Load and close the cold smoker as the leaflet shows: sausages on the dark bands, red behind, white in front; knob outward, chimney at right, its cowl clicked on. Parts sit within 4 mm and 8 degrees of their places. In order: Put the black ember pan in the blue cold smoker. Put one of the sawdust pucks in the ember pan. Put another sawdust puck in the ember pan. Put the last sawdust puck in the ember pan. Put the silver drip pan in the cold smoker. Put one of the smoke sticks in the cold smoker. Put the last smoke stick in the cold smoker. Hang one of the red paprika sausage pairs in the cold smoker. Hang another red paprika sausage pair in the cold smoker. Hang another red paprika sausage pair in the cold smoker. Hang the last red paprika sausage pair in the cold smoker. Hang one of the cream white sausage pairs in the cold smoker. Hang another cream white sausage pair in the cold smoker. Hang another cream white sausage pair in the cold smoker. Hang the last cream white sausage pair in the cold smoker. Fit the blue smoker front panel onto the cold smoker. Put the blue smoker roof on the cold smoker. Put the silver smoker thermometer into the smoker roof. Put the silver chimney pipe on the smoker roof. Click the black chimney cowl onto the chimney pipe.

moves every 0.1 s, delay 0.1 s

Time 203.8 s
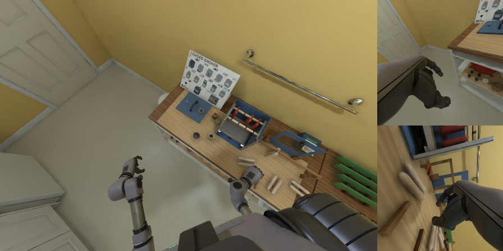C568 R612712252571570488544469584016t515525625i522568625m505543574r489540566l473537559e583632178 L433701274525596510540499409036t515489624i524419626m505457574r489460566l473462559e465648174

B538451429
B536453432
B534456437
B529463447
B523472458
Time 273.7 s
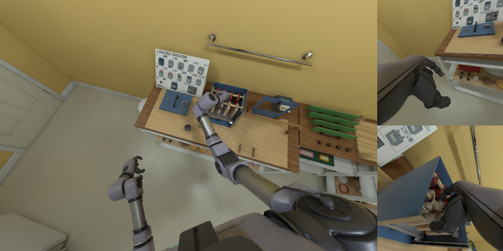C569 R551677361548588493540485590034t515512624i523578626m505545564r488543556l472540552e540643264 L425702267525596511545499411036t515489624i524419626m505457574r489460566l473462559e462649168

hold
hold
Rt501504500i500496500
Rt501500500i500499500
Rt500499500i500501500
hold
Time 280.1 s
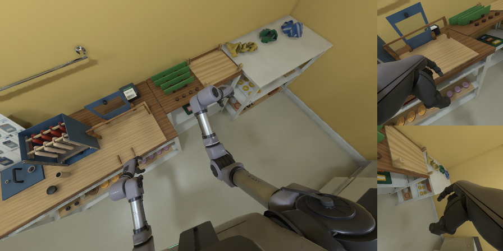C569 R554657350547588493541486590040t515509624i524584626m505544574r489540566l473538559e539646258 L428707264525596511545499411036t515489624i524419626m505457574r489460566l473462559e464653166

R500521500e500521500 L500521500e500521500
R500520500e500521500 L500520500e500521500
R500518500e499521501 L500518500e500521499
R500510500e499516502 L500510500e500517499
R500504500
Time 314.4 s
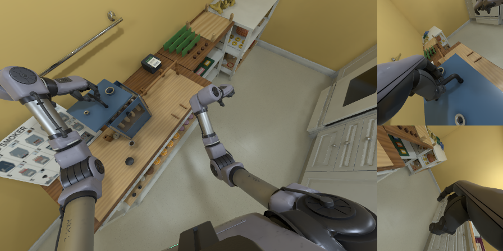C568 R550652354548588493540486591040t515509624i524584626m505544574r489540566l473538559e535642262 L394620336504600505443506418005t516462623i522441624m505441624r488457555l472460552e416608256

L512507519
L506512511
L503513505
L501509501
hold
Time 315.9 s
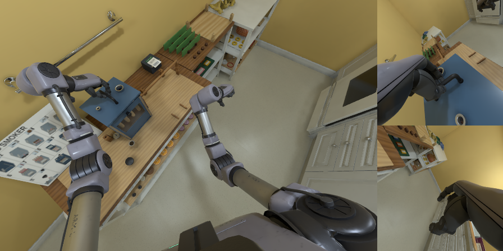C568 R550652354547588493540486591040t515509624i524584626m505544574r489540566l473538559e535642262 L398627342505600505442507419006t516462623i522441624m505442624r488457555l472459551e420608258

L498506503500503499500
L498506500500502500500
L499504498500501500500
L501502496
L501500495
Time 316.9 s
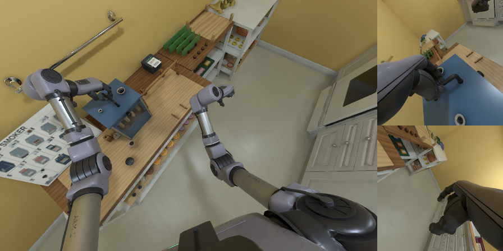C568 R550652354547588493540486591040t515509624i524584626m505544574r489540566l473538559e535642262 L398632341505600507439509422006t516462623i522441624m505442624r488457555l472459551e419610256

L499502502501500500500
L500501502
hold
hold
R506490502 L500501500t502484494i499509497m500509496
R513479505 Lt501500500i500501500m500501500
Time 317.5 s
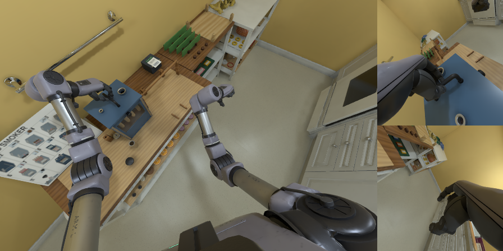C568 R550652354547588493540486591040t515509624i524584626m505544574r489540566l473538559e535642262 L398633342505600509438510422005t516462623i522441624m505442624r488457555l472459551e419610256

R520469508 Lt500501500i500499500m500499500
R524463509 L500501500
R527459509 Lt499500500i500499500m500499500
R527458509 Li500499500m500499500
R525462509 Lt500505500i500495500m500495500r500500501
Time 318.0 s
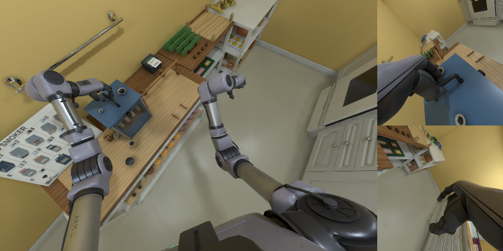C568 R562634358547588493540486591040t515509624i524584626m505544574r489540566l473538559e544637275 L398633342505599509438510422010t516465624i522439625m505440625r488457555l472459551e419611256

R522467508 L500498500t500510500i501492500m500492500r500502505l500501504
R516475506 L500488500r500501505
R510483503 L500477500i500497501r500501505l500501504
R505491502 L499467500t500502501r500501505l500501504
L500465500r500501505l500501504
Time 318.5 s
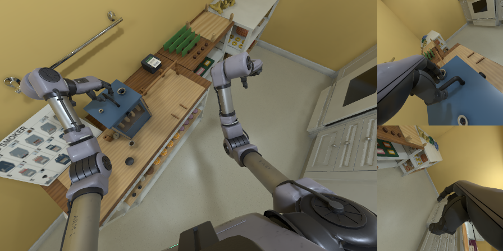C568 R571620361547588493540486591040t515509624i524584626m505544574r489540566l473538559e550633283 L398627342505599509438510422028t515474624i522431625m505432625r488459561l473461555e418607257

L500469500l500501503
L500477500l500501502
L500488500
hold
L501500500
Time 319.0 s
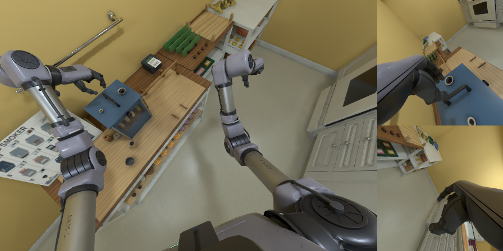C568 R571620361547588493540486591040t515509624i524584626m505544574r489540566l473538559e550633283 L398615342505600509439510422028t515475625i522431626m505432625r489459566l473462559e417603260

hold
hold
B501501504
B501502511
B502504520
B503506528
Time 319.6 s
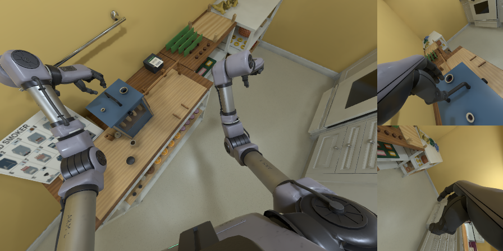C569 R573621359547588493540486591040t515509624i524584626m505544574r489540566l473538559e552634281 L400616339505600509439510422028t515475625i522431626m505432625r489459566l473462559e419604257

B504508537
B505510544
B505512551
B506513557
B506514562
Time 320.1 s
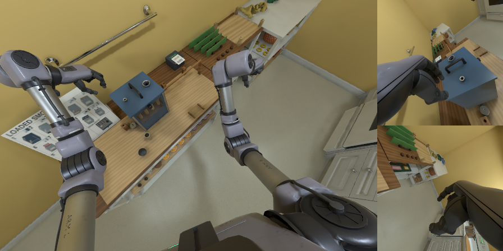C569 R562620360548588495536486592040t515509624i524584626m505544574r489540566l473538559e544633281 L389615332505599509442510419028t515475625i522431626m505432625r489459566l473462559e413603251

L500500500 B507515569
B507516573
B507517577
B507518581
B508519582
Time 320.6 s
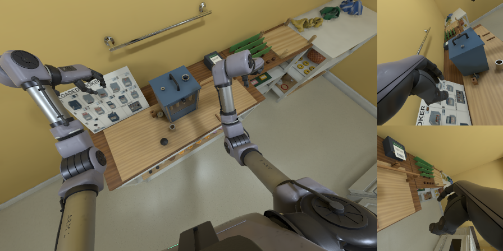C569 R561623363548588495535486593040t515509624i524584626m505544574r489540566l473538559e544636284 L389618334505599509443510419028t515475625i522431626m505432625r489459566l473462559e413606253

B508519584
B508519583
B508519585
R500501499 B508519584
B507518580
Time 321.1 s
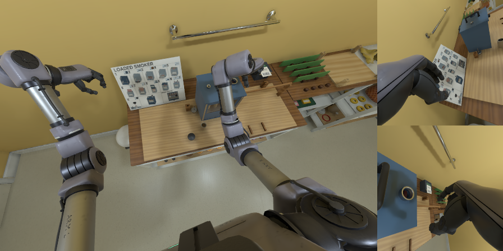C569 R561622360548588495535486593040t515509624i524584626m505544574r489540566l473538559e545635281 L390616331505599509443510419028t515475625i522431626m505432625r489459566l473462559e413605250

B507517577
B507516575
B507515570
B507515565
B506514560
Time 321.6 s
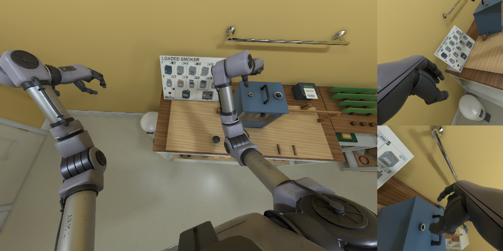C569 R569620359548588493540486591040t515509624i524584626m505544574r489540566l473538559e551633280 L395615339505599509439510422028t515475625i522431626m505432625r489459566l473462559e417603259

B505512553
B504510546
B504508539
B504506531
B503505524
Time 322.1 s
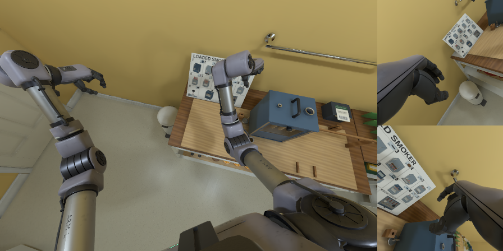C569 R569622358548588494538486591040t515509624i524584626m505544574r489540566l473538559e549635280 L396616336505599509440510421028t515475625i522431626m505432625r489459566l473462559e417605254

B501503514
B500502506
hold
hold
R505512496499503497500i500499500
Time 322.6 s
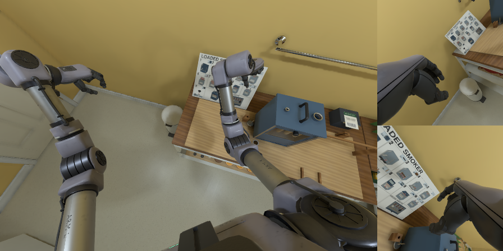C568 R574619358547588493541486590040t515509624i524584626m505544574r489540566l473538559e552632281 L401613341505599509438510422028t515475625i522431626m505432625r489459566l473462559e419602259

R511525492499506495500t500504500i500496500
R516538488498508492500t500507500i499493500
R520545486498510490500t500510500i499490500
R522549485497511489500t500510500i499489500
R522550485497511490500t500509500i499489500
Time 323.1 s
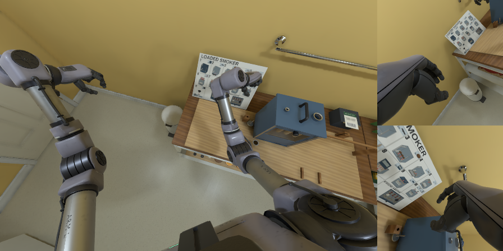C568 R583638352558580481552482584024t515519624i523573626m505544574r489540566l473538559e558639270 L401613341505600508438510422028t515475625i522431626m505432625r489459566l473462559e419602259

R523551484497512490500t500508500i499494500
R523551484498512489500t500509500i499494500
R522551484498511489500t500503499i499493498
R522550485497511489500t501515495i498479493m500500498r500500498l500500498
R521547486497511490500t500501500i500499500m500499500r500499500l500500501
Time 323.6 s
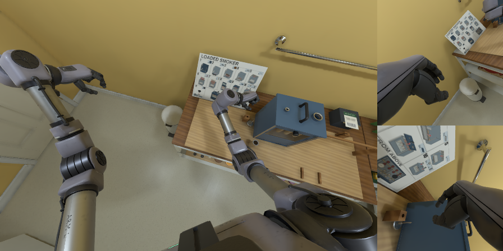C568 R596665343566566464565474572004t515531623i521556623m505544574r489540566l473538559e563643263 L401613341505600508438510422028t515475625i522431626m505432625r489459566l473462559e419602259

R519541488498509492500t500501500i500501500r500499500l500500501
R514530490499507494500t501511497i499492497m500500498r500501498l500500499
R509520493499505496500t500498501i500505501m500501500r500501500l500501500
R504510498t500502500i500500501l500500499
R501503500t500492503i501510503m500500502l500500501
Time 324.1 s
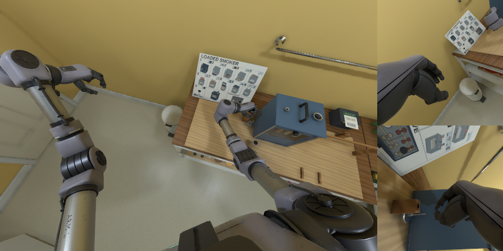C568 R602679338568558454570469565000t515536623i521556624m505544573r489540565l473538559e564642265 L401613341505600508438510422028t515475625i522431626m505432625r489459566l473462559e419602259

hold
Rt500496501
hold
hold
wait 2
R503507498
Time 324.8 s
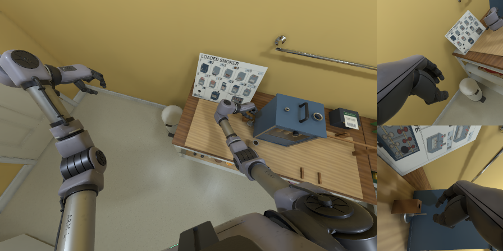C568 R602679338568558455570469565007t515531624i522562625m505543574r489540566l473538559e564642265 L401613341505600508438510422028t515475625i522431626m505432625r489459566l473462559e419602259

R505514497
R507516495500500499500
R507515496
R507516496
R507516496
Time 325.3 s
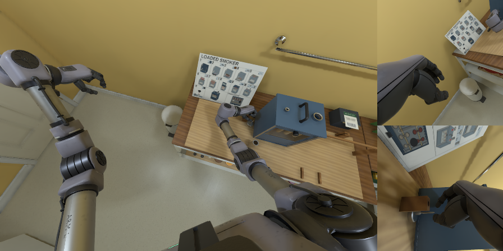C568 R606687336568557455569469565007t515531624i522562625m505543574r489540566l473538559e565642265 L401613341505600508438510422028t515475625i522431626m505432625r489459566l473462559e419602259

R507516496
R506513496
R503507498
hold
hold
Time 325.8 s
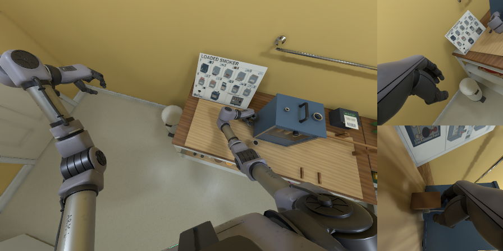C568 R608692334568557455569469565007t515531624i522562625m505543574r489540566l473538559e565642265 L401613341505600508438510422028t515475625i522431626m505432625r489459566l473462559e419602259

R500500500
hold
Rt500503500i500497500
Rt500505500i500496500
Ri500495500
Rt500504500i500495500
Rt500504500i500495500
Ri499495500
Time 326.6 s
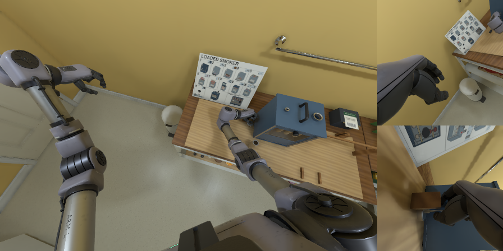C568 R608692334568557455569469565000t516536624i521556626m505543574r489540566l473538559e565642265 L401613341505600508438510422028t515475625i522431626m505432625r489459566l473462559e419602259

Rt499504500i499495500
Rt500502500i500498500
Rt501508497i499490496m500500499r500500499l500500499
Rt503518493i499482491m500500497r500500497l500500497
Rt503525488i498476486
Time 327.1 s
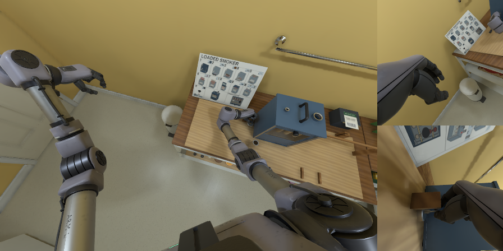C568 R608692334568557455569469565000t515539624i521553626m505544574r489540565l473538559e565642265 L401613341505600508438510422028t515475625i522431626m505432625r489459566l473462559e419602259

Rt504524489m500500497r500500497l500500498
Rt505520491i499481490m500500497r500500497l500500498
Rt507516493i499485492m500500497l500500498
R499499497m500500497r500500497l500500498
R496497491m500500497l500501498
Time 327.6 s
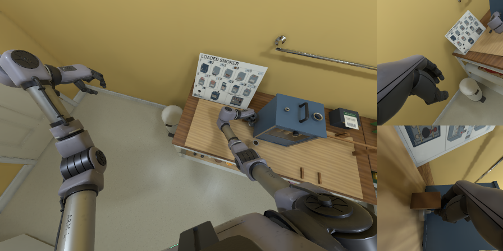C568 R608692334568557455569469565000t510549620i520542621m505544569r489540560l473538555e566643264 L401613341505600508438510422028t515475625i522431626m505432625r489459566l473462559e419602259

R493497485i499486492m500500497r500501497l500501498
R490499481m500500497l500501498
R486499480501500502500t506511496i499489494m500500497r500501498l500501498
R481499481503500504500t505503499i500497499m500500497r500501498l500501498
R477498487506500507500t504495502i501506503m500500497r500501498l500501498
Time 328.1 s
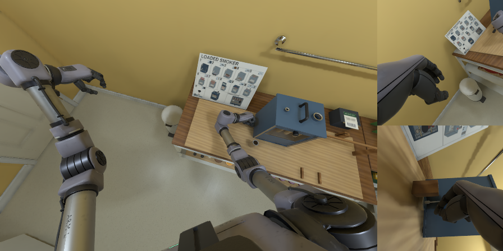C568 R603691327567559455570469565000t510549620i520541621m505544564r488542557l472539552e565646255 L401613341505600508438510422028t515475625i522431626m505432625r489459566l473462559e419602259

R473498494508500510500t503495502m500501499r500501500l500501500
R473497499509500511500t503496501m500501502r500500502l500500502
R472498500509500512500m500500504r500499503l500499503
R475498499509501512500i500504502m500499504r500499503
R479499499509501512500m500499503r500499503l500499502
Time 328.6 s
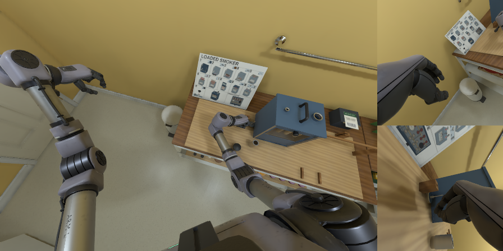C568 R587691324554578467575474560000t510545621i520544623m505544565r488542558l472539553e559649245 L401613341505600508438510422028t515475625i522431626m505432625r489459566l473462559e419602259

R483499499509500511500t502497501m500500502
R486499499509500511500
R488500498509500511500i500505502
R490500498509500511500t502497500
R490500498509500511500t502498500i500504501
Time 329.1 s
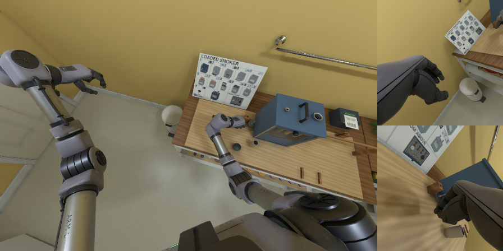C568 R579691323536591481580480556000t510545621i520544624m505544567r488541560l473539554e558650238 L401613341505600508438510422028t515475625i522431626m505432625r489459566l473462559e419602259

R490500498509500511500
R490501498508500510500
R492501498508500510500t501498501
R494501498508500510500
R496502498508500509500
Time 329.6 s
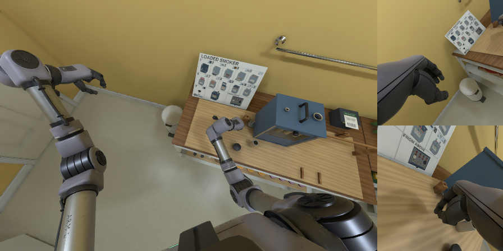C568 R573691323517598496584487553000t509544621i520544623m505544568r488541560l473539554e560651230 L401613341505600508438510422028t515475625i522431626m505432625r489459566l473462559e419602259

R497502498507500509500i500505502
R498502498507500509500
R498502499507500508500t501497500
R498502498506500507500
R498501499504500505500
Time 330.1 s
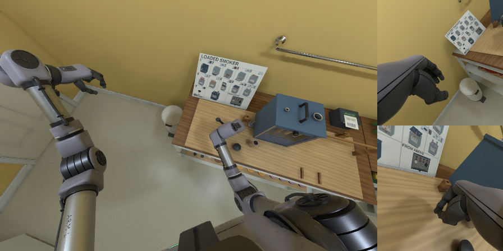C568 R571692323502600509585494552000t509544620i520545623m505544568r488541560l473539554e564651224 L401613341505600508438510422028t515475625i522431626m505432625r489459566l473462559e419602259

R499501499502500503500i500504502
R500500500t501489502i501506502m500500507r500499506l500499505
Rt500493502
Rt501495502i500502501m500500505
Rt502499501i500502501
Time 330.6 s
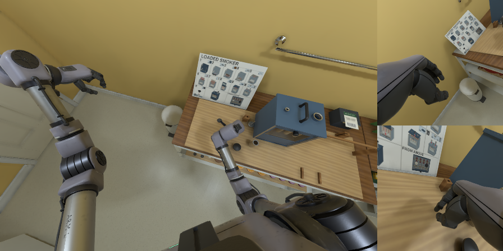C568 R570693322498599512585495552000t510535622i521550625m505544573r489540565l473538558e565651223 L401613341505600508438510422028t515475625i522431626m505432625r489459566l473462559e419602259

Rt502500501
Rt502501501i500499500
Rt502502501
R504497502498500497500t502499500i501508500
R511492505494499493500t501495500i501512500
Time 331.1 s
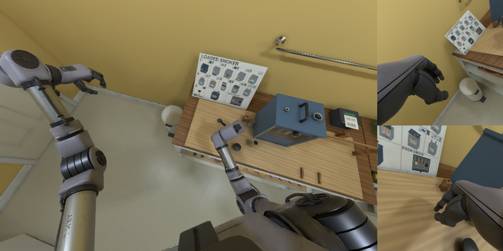C568 R571692322500599511585495552000t513535624i521552626m505544574r489540566l473538559e565651224 L401613341505600508438510422028t515475625i522431626m505432625r489459566l473462559e419602259

R518486510490499489500t501493500i501512500
R525483513487499485500
R528483514485499483500
R530486515484499482500
R531490515483499481500
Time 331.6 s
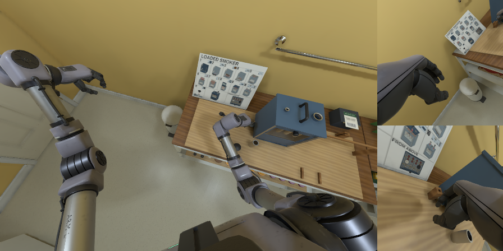C568 R585684328526596487581485556010t514529624i522564626m505544574r489540566l473538559e568650240 L401613341505600508438510422028t515475625i522431626m505432625r489459566l473462559e419602259

R532494515483499481500
R531499514484499482500
R530503514486499484500
R525505512489499487500
R519505508492499490500
